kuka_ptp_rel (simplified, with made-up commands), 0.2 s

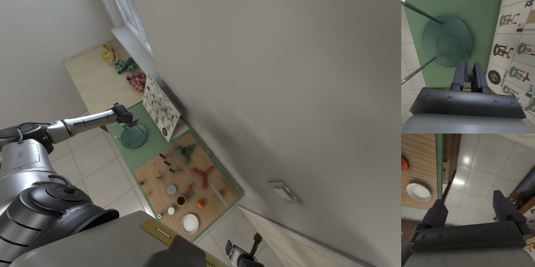R joints -58 15 -6 137 3 -78 15, 50 -250 203, 0 0 -100, 0 -100 0, 94. L joints 4 71 -40 88 49 -52 81, 359 590 193, 14 23 -96, 84 -55 -1, 17. Torso joints 616. Base. Head 27 68. Camera 211 26 960, 33 17 -93, 46 -89 0

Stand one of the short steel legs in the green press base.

L: PTP_REL {A1 -2.88, A2 -2.83, A3 0.26, A4 1.61, A5 -19.58, A6 -0.83, A7 13.17}
L: GRIP(14.5)
